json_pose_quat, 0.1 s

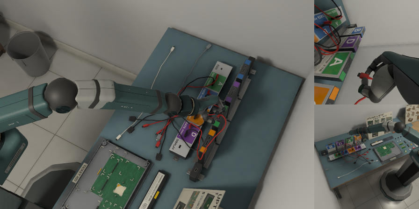R 508 -679 211, -11 -64 -76, 95 -30 11, 3, tips 18 34 106, 19 58 108, 6 45 63. Base. Camera -48 -778 1431, 38 25 -89, 42 -90 -7
{"arm": {"position": [0.508, -0.679, 0.211], "rotation": [0.246, 0.768, 0.538, -0.246], "gripper": 0.003, "thumb": [0.018, 0.034, 0.106], "index": [0.019, 0.058, 0.108], "middle": [0.006, 0.045, 0.063]}, "base": [0.000, 0.000, 0.000]}

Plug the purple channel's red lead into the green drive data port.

{"arm": {"position": [0.524, -0.681, 0.207], "rotation": [0.267, 0.715, 0.576, -0.293], "gripper": 0.000, "thumb": [0.018, 0.038, 0.104], "index": [0.019, 0.054, 0.106]}}
